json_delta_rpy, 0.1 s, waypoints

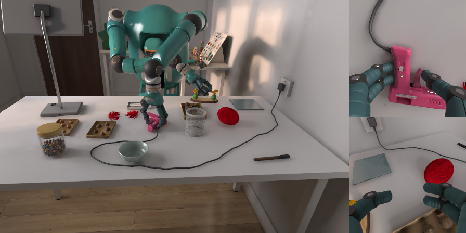R 393 316 109, 20 80 -56, 97 -24 1, 48, tips 0 -33 129, 12 32 131, -12 32 130. L 600 60 23, -1 0 -100, -44 -90 0, 46, tips 0 31 146, 12 -32 147, -12 -31 147. Base. Camera 1417 193 452, -90 -5 -43, -7 100 3

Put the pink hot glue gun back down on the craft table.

{"right": {"position": {"x": 0.9, "y": 0.7, "z": -0.4}, "rotation": {"roll": -0.3, "pitch": 0.1, "yaw": 0.2}, "grip": 0.39, "thumb": {"thumb_x": 0.0, "thumb_y": 0.2, "thumb_z": -0.1}, "index": {"index_x": 0.0, "index_y": -0.6, "index_z": -0.1}, "middle": {"middle_x": 0.0, "middle_y": 0.5, "middle_z": 0.8}}, "left": {"position": {"x": 0.2, "y": 0.1, "z": 0.2}, "rotation": {"roll": 0.0, "pitch": -0.1, "yaw": 0.0}, "grip": 0.51, "thumb": {"thumb_x": 0.0, "thumb_y": 11.0, "thumb_z": -1.0}, "index": {"index_x": 0.0, "index_y": -8.0, "index_z": -1.0}, "middle": {"middle_x": 0.0, "middle_y": -8.0, "middle_z": -1.0}}, "base": {"forward": 0.1, "left": 0.1, "turn_left": 0.0}}
